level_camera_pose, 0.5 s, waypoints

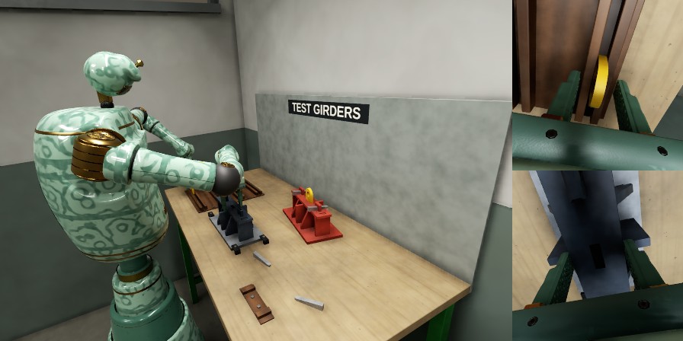R -133 483 986, 0 100 1, -90 0 -44, 58. L -398 536 1368, 1 100 0, -90 1 -44, 40. Base. Camera 1440, -2 32 95, 100 8 0
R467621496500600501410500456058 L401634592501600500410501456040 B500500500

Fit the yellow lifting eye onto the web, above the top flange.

R467621496500600501410500456048 L400634592501600500410501456000
